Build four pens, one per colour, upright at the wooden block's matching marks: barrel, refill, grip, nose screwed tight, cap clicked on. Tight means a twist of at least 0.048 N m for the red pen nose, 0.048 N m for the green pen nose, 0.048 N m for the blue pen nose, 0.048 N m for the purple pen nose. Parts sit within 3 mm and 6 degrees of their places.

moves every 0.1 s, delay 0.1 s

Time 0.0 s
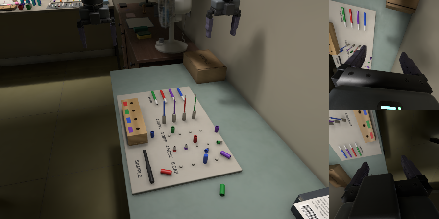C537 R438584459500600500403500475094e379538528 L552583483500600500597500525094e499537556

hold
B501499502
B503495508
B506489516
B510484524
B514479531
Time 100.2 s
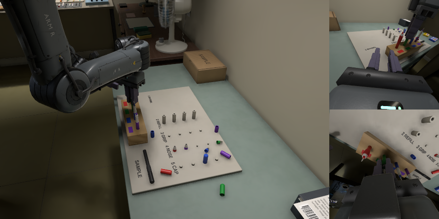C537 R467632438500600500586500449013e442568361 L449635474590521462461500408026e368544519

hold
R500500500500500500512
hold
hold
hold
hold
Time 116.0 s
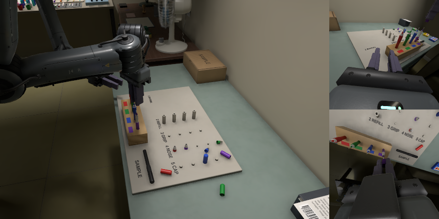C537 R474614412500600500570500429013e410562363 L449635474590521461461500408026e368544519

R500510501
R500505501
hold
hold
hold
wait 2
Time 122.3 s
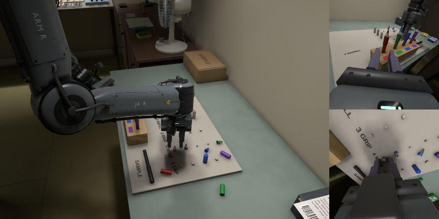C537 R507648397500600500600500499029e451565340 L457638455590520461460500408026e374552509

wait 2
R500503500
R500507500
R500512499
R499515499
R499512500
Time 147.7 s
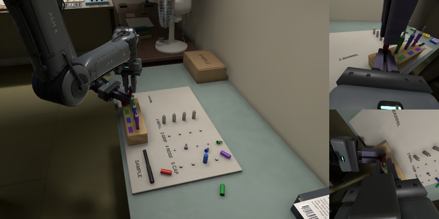C537 R463628452500600500600500502019e441568366 L464639452590520461460500408011e379555509

R500500500500447500500
R500500500500455500500
R500500500500464500488
R500500500500480500500
R500500500500494501500
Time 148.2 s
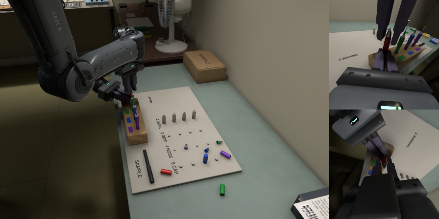C537 R463628452500600500565500576019e443567370 L464639452590520461460500408011e379555509

hold
hold
hold
R500500500500503499500
R500500500500515499500
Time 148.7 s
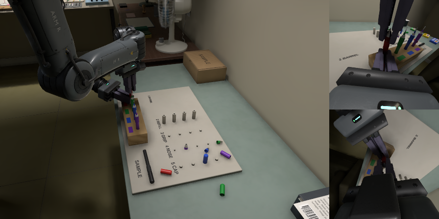C537 R463628452500600500564500577012e442567371 L464639452590520461460500408011e379555509

R500500500500530500504
R500500500500542500500
R500500500500550500500
R500500500500553500500
R500500500500553500500
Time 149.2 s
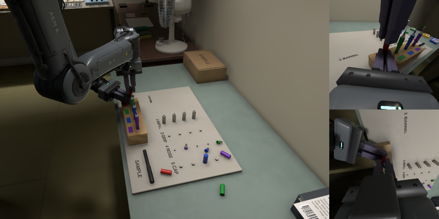C537 R463628452500600500599500516012e441568367 L464639452590520461460500408011e379555509

R500500500500554500500
R500500500500554500500
R500500500500553500500
R500500500500553499500
R500500500500554499500
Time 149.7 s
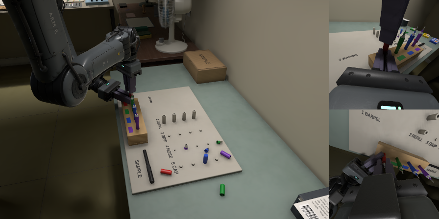C537 R463628452500600500564500423012e440568365 L464639452590520461460500408011e379555509

R501500500500554500500
R501500500500553500500
R500500500500553500500
R500500500500553500500
R500500500500553500500
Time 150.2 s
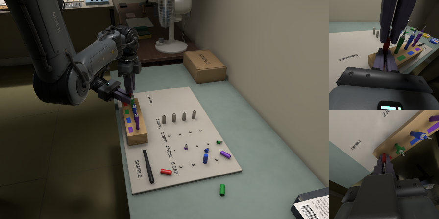C537 R463628452499600500467500406012e441568365 L464639452590520461460500408011e379555509

R500500500500554499500
R500500500500554499500e502500504
R500500500500553500500
R501500500500554500500
R500500500500554500500
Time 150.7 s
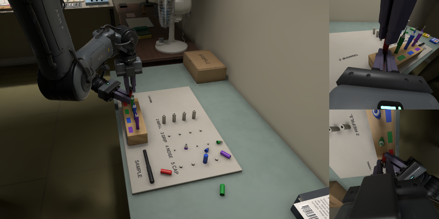C537 R463628452500600500402500480013e442568368 L464639452590520461460500408011e379555509

R500500500500553500500
R500500500499546500500
R500500500499536500500
R500500500500520500500
R500500500
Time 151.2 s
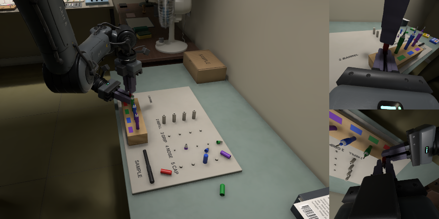C537 R463628452500600500420500559013e442567375 L464639452590521461460500408011e379555509

R500500500500501500500
hold
R500500500500500500511 L500500500500499500514
hold
hold
hold
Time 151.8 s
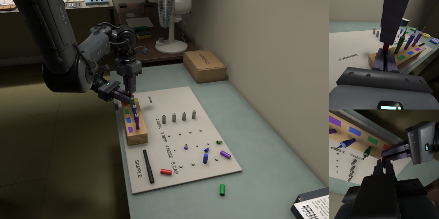C537 R463628452500600500421500561012e442567375 L464639452590520461460500408011e379555509

hold
hold
R500499500
R500496500500496500500 L497498501
R501492500500489500500 L493496503
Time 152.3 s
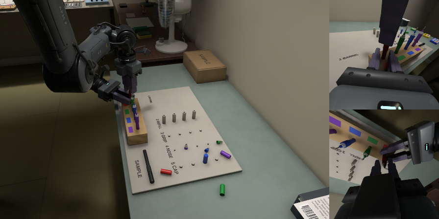C537 R463628452500600500421500561023e442567375 L464639452590521461461500408025e379555508

R502483499500477500500 L485492507
R505476497500466500500 L478488510
R521482489500460501500 L472485511501500501500
R536491480500457503500 L474486506501500502500
R545499474500460503500 L494499488502500504500
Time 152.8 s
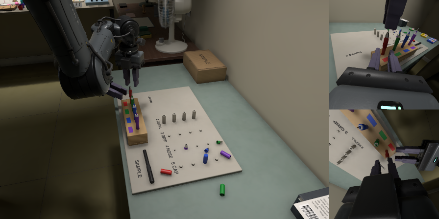C537 R468620450500600500401500516023e453567369 L454634456590522461460500408025e373549514

R550504472500464502505 L517512469503500506500
R553506470500467501500 L525514465503500506500
R553507471501469502500 L518511473502501505500
R551508473501470502500 L508507485501501504500
R551509473501471502500 L504504494501500503500
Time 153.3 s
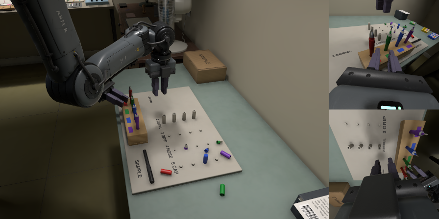C537 R495621434495600498414495450023e449567364 L459637443587532462460500408025e375553509

R552509472501471502500 L502501497
R552510471502471502500
R552511472502470502500
R551514473502469502500
R549518473503467502500
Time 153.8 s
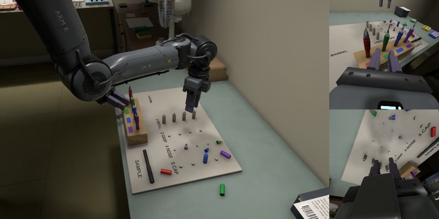C537 R524627419491600497455494411028e454566371 L460638441586534462460500408025e376554508

R546523475503466502500
R538530479503466502500
R528535485503468501500
R514531492502477500500
R504523497501487500500
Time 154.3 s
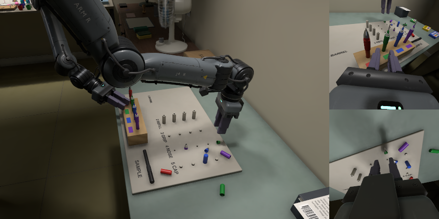C537 R547642407488599497517499402028e474559376 L460638441586534462460500408025e376554508

R500515499501494500500
R501507500
L500500500
hold
hold
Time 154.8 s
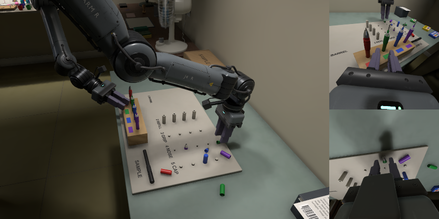C537 R548649406488599497530500404028e479557376 L460638441586534462460500408025e376554508

hold
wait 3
R500503500
R500506499
R500509499
R500511500
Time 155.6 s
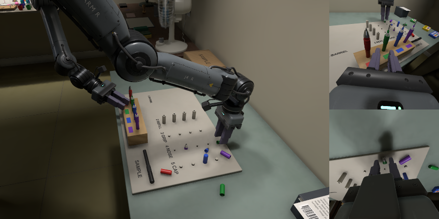C537 R548651406488599496529500404028e479557376 L460638442586534462460500408025e376554508

R500509500
R500506500500500500479
hold
hold
hold
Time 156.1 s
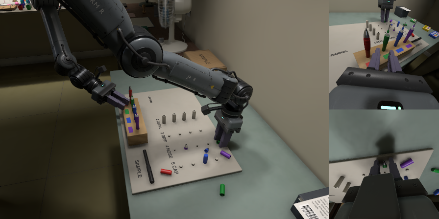C537 R548654406488599496529500404028e482555377 L460638442586534462460500408025e376554508

hold
hold
hold
Re504499496
R500500500500500500504
Re507497494
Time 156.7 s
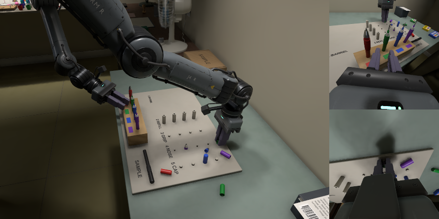C537 R548654406488599496529500404012e483555376 L460638442586534462460500408025e376554508

Re509496493
R500497499
R500492500
R495485504505498497500e480514487
R490477508511495494500
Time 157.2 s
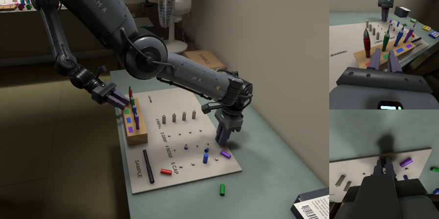C537 R548653406488599496529500404012e484554374 L460638441586534462460500408025e376554508

R477476510517492490500
R465479516522490485500e430526481
R456481519523490483500e427519477
R453482520523490482500e430511474
R452482521522490482500
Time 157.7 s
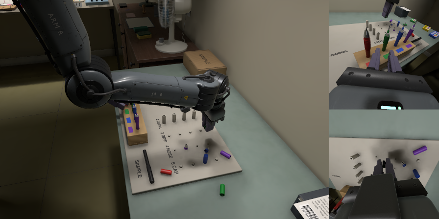C537 R534640413508596528546521414012e453567362 L460638442586534462460500408025e376554509

R451481522521491481500
R451480522520492480500
R451479521519493479500
R452479520518494479500
R452478520517495478500
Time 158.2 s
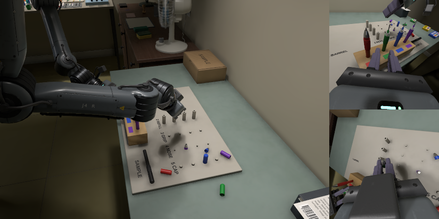C537 R507630425531570564569530434012e417564349 L460638442586534462460500408025e376554509

R452476519517496477500
R451476518517496476500
R452477517517497475500
R454478516518499474500
R462487514516500475500
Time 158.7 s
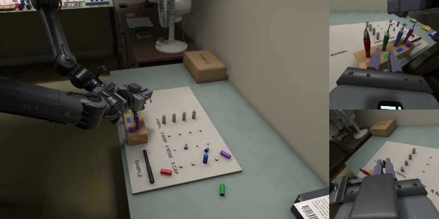C537 R480617435546529584584516449012e396553343 L460638441586534462460500408025e376554509

R471498510514501478500
R484506505510501486500
R495511501504501494500
R500510500
R500506500
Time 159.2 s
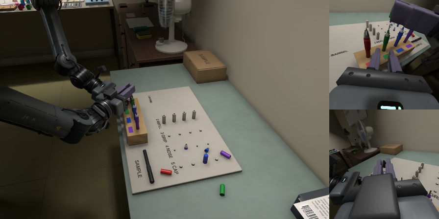C537 R467616439551494586586500449012e400556344 L460638442586534462460500408025e376554509

hold
hold
hold
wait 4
R500504501
R500507501
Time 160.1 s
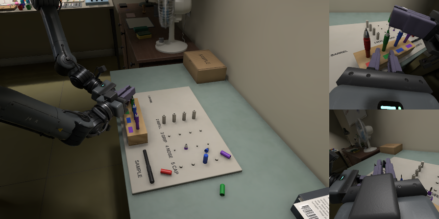C537 R467618439551494586586500449012e401557344 L460638442586534462460500408025e376554509

R500509500
R500511500
R500509500
R500506500
R500505500
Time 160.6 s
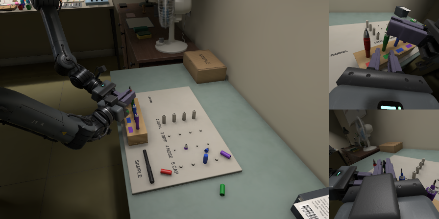C537 R467622439551494586586500449012e405559346 L460638442586534462460500408025e376554509

R500504500
R500503501
R500503500
R500502500
R500502500
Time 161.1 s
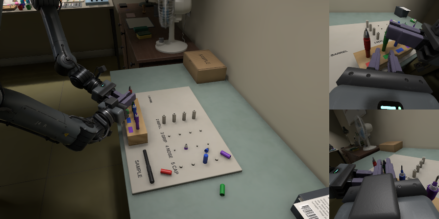C537 R467624439551494586586500449012e406560346 L460638442586534462460500408025e376554509

hold
hold
hold
R500500500500500500500
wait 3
R500500500500500500512
hold
hold
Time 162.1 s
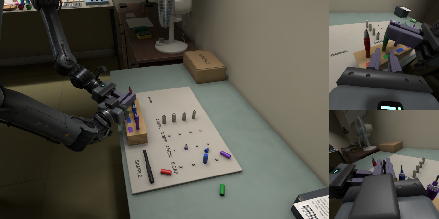C537 R467624439551493586586500449012e407560346 L460638442586534462460500408025e376554509

hold
hold
hold
R500499500 L501500500
R500495500 L502500499
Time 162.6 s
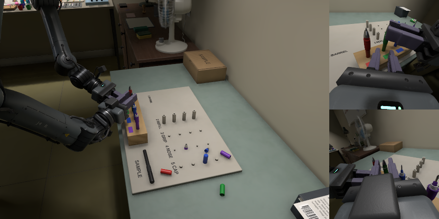C537 R467624439551493586586500449024e407560346 L460638442586534462460500408025e376554509

R500489501496500504500 L505501498
R500479502490500511500 L509501496e510505500
R500476501483500518500e453470494 L511501495e514506501
R502484501478502523500e463472490 L511502496
R503492501475504526500e481483488 L509501496
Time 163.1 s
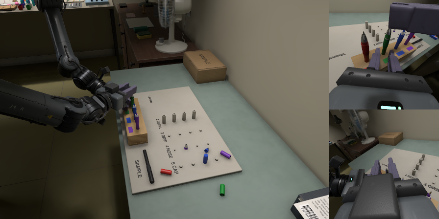C537 R467616440550521584585507448024e392551344 L464639440586534462460500408025e380556509

R502497501473505528500e489491500 L506500498
R501500501472507528500 L504500499
R500502501472507526500 L502501500
R497502501481504518500e505509525 L501501501
R498501501493501508500e521516488
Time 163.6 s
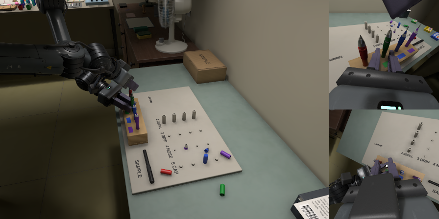C537 R468614441533577554572517433024e384546352 L466639439586534462460500408025e382557507

R500501498e529518471
Re532516469
Re534514470
Re536513473
Re538511476
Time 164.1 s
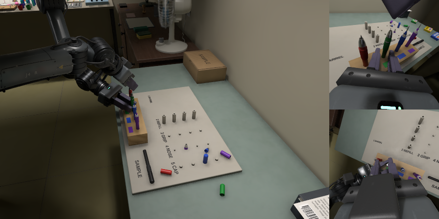C537 R467615441530580551571517432024e399555340 L467639439586534462460500408025e382557507

Re539509478
Re539507481
R500500501e540506484
Re540504487
Re540503489
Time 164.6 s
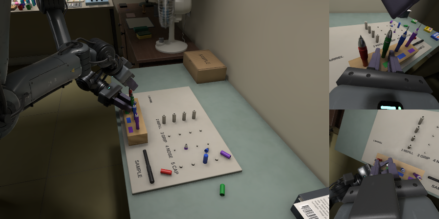C537 R467615441530580551571517432024e421560329 L467639439586534462460500408025e382557507

Re540501491
Re539500494 L500500500500500500475
R500503500490503508500e532506513
R500506499477507518500
R499505500472509522500
